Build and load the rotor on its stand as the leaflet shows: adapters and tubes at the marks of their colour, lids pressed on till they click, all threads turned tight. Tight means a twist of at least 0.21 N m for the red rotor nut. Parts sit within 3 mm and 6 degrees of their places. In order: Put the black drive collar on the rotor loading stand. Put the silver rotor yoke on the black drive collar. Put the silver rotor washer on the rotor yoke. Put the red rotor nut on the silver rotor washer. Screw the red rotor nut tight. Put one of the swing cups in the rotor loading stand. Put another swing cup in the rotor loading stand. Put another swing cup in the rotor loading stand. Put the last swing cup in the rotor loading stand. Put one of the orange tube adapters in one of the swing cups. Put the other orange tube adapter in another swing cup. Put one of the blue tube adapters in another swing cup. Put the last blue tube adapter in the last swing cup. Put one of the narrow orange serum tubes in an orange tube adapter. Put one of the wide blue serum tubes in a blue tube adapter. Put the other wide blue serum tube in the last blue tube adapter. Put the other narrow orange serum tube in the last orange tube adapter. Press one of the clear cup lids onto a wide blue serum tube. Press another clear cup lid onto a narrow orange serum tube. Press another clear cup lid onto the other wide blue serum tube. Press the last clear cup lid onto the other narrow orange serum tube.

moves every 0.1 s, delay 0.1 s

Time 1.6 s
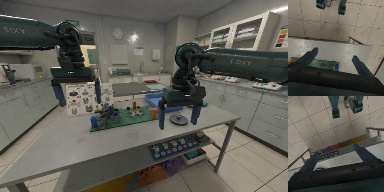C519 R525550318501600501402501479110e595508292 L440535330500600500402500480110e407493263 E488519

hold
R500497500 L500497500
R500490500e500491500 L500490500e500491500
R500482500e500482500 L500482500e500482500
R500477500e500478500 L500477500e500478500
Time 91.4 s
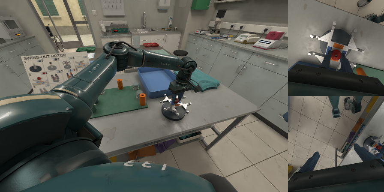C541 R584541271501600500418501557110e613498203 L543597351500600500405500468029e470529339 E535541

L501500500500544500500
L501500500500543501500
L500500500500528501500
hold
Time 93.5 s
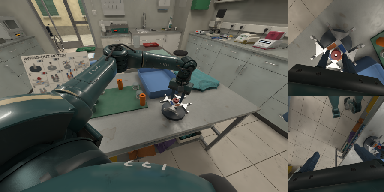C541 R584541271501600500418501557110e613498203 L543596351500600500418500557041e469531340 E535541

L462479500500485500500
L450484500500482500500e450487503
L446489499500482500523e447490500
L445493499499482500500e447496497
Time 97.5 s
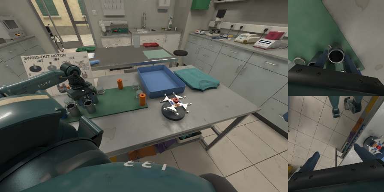C541 R584541271501600500418501557110e613498203 L413603349501600500444501417050e377548282 E535541

L500500500500500500490
L500500500500500500490
L500500500500500500490
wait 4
L501491500500499500500
L503480500500498500500e501503502
L510469500500494500500e502501507
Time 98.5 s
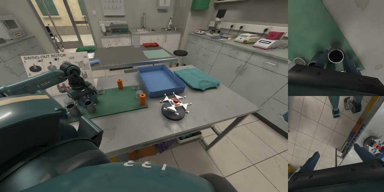C541 R584541271501600500418501557110e613498203 L413603349501600500444501417049e377548282 E535541

L520462501500490500500e504498515
L531463502500488500500
L540468502500487500500
L545475502500487500500
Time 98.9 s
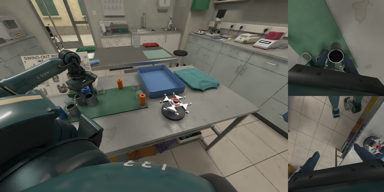C541 R584541271501600500418501557110e613498203 L421588350501600501455501411049e379548288 E535541

L548480502500487500500
L550483502500487500500
L550485502500487499500
L550488502501487499500
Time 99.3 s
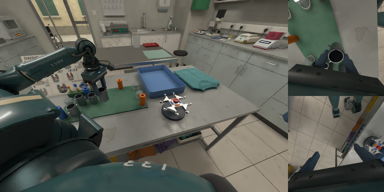C541 R584541271501600500418501557110e613498203 L439579350500600500471500404049e385541304 E535541

L551489503501486499500
L552491502500486500500
L552492502500487500500
L551493502500487499500e535481528
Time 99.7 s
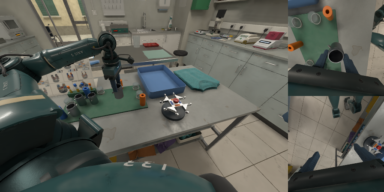C541 R584541271501600500418501557110e613498203 L464574351500600501494501400049e397534319 E535541

L551493503500487499500
L552494503501487499500
L552496502501487500500
L552496502500487500500
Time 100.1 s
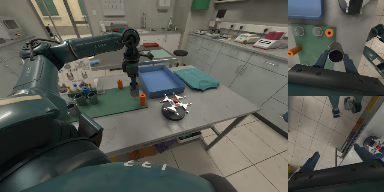C541 R584541271501600500418501557110e613498203 L486571353500600501513501401049e414527331 E535541

L551497502500487499500
L552498502501487499500e546488511
L552499502501487500500
L552499502501487500500
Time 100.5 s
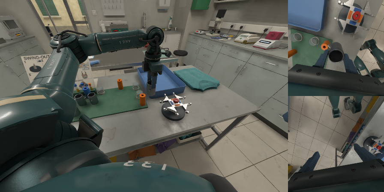C541 R584541271501600500418501557110e613498203 L508570353500600501532501405049e435522338 E535541

L552501502500487499500
L552502503500487499500
L552503503501487499500
L552505502501487500500
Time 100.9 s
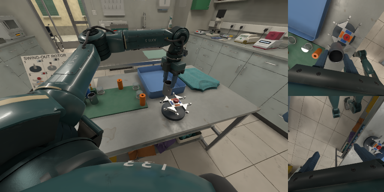C541 R584541271501600500418501557110e613498203 L531570354500600500550501413049e457520340 E535541

L550507502501487500500
L548510503501487499500
L543514503501488499500
L528518502500492500500
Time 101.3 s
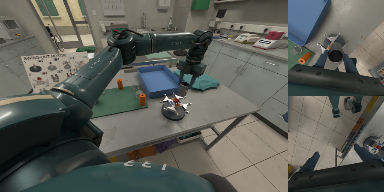C541 R584541271501600500418501557110e613498203 L553573355500600501566501425049e480522335 E535541

L512519502500496500500
L502512502
hold
hold
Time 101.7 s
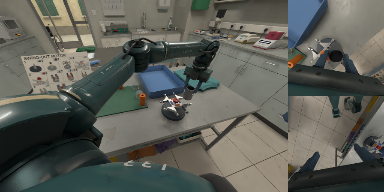C541 R584541271501600500418501557110e613498203 L561580356500600501572501431049e489526331 E535541

hold
L499503501500503500500
L499507501500505500500
L500513500500505500500
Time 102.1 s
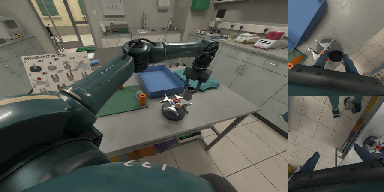C541 R584541271501600500418501557110e613498203 L561581356500600501570501428049e489527332 E535541

L500516500500503500500
L500519500
L500520500
L500521500
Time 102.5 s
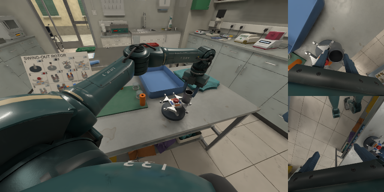C541 R584541271501600500418501557110e613498203 L561589356500600501567501426049e489530332 E535541

L500520500
L500519500
L500516500
L500509500
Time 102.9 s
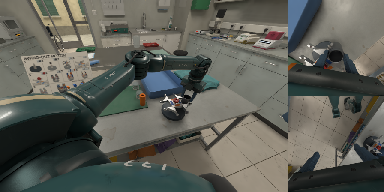C541 R584541271501600500418501557110e613498203 L561596356500600501567501426049e489534333 E535541

L499507500
L499507500499502501500
hold
hold
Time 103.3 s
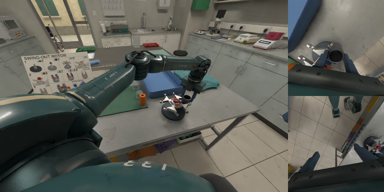C541 R584541271501600500418501557110e613498203 L561597356500600501568500427049e489535333 E535541

L499497500
L499487500
L500471500500501500500
L500460500
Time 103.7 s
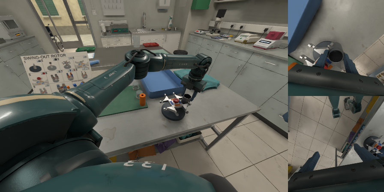C541 R584541271501600500418501557110e613498203 L561594356500600500567500426049e489534332 E535541

L500464500
L500475500
L501487500
L500495500
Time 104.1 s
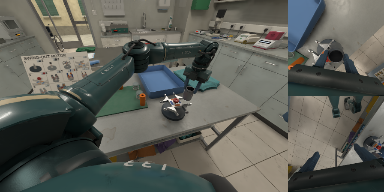C541 R584541271501600500418501557110e613498203 L561581356500600501567500426049e489527332 E535541

L500499500
hold
L500501500
L500508500500501500500
L500516500499501500500
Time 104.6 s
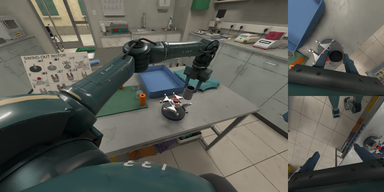C541 R584541271501600500418501557110e613498203 L561580356500600501567500426049e489527332 E535541

L500522499499501500500
L500523500
L500523500
L500523500
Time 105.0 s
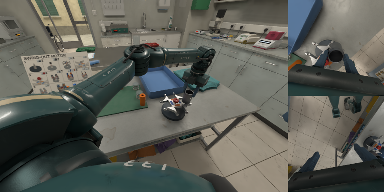C541 R584541271501600500418501557110e613498203 L561587356500600500566500425049e489531332 E535541

L500522499
L500518500
L500511500
hold
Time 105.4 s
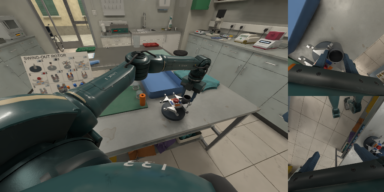C541 R584541271501600500418501557110e613498203 L561597356500600500566500425049e490535332 E535541

hold
L500502500500501500500
L500497500500499500500
L500496500500495500500
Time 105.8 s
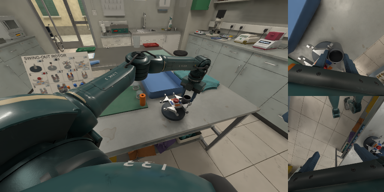C541 R584541271501600500418501557110e613498203 L561597356501600500567500426049e490535333 E535541

L500495500500491500500
L500497500499493500500
L500500500e503496499
L500504500e501497499
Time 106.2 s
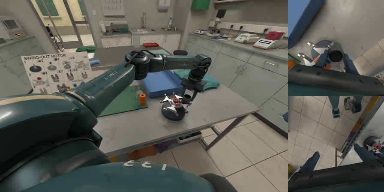C541 R584541271501600500418501557110e613498203 L561596356500600500573499432049e489535333 E535541

L500505500e501501500
L500506500e500503500
L500506500e500503500
Le500502500
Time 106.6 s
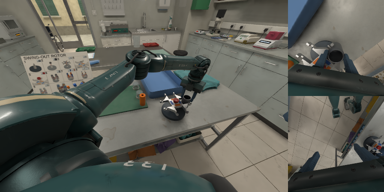C541 R584541271501600500418501557110e613498203 L561598356500600499573499432049e490534332 E535541

hold
hold
hold
L500501500500500500511
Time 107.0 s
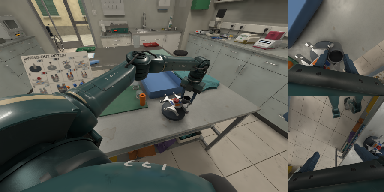C541 R584541271501600500418501557110e613498203 L561598356500600499573499432049e490535332 E535541

hold
L500500500
hold
hold
hold
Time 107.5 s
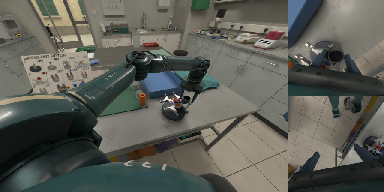C541 R584541271501600500418501557110e613498203 L561598356500600499573499432060e490535332 E535541

L500490500
L497479500
L483473501
L467474503
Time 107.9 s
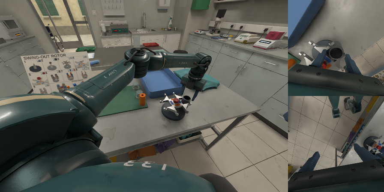C541 R584541271501600500418501557110e613498203 L560593356501600499573499432060e489533333 E535541

L454480505
L448486505500500500504
L445490505
L445493505
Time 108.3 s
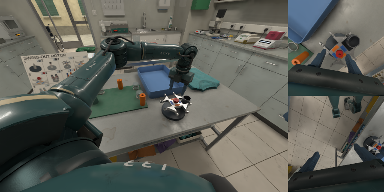C541 R584541271501600500418501557110e613498203 L540585358501600500573499432064e469526339 E535541

L444495505
L444496505
L444497505
L444497505
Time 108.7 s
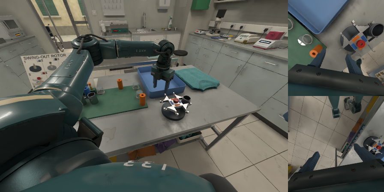C541 R584541271501600500418501557110e613498203 L519582359501600500573499432064e446525341 E535541

L445498505
L445499504e454503486
L446499505e455504483
L445499505e458507481
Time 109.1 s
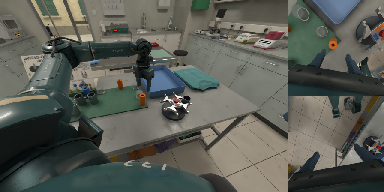C541 R584541271501600500418501557110e613498203 L493582362501600500573499432064e424527336 E535541

L444500505
L445501504
L445501505
L445501505
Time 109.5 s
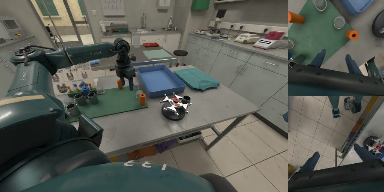C541 R584541271501600500418501557110e613498203 L469582364501600500573499432064e406531326 E535541

L445502504
L445503505
L444504505
L446505505
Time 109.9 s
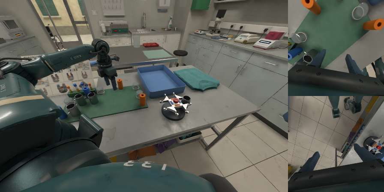C541 R584541271501600500418501557110e613498203 L445583366501600500573499432064e393537314 E535541

L446506504
L447508504
L448511504e490511481
L453514504
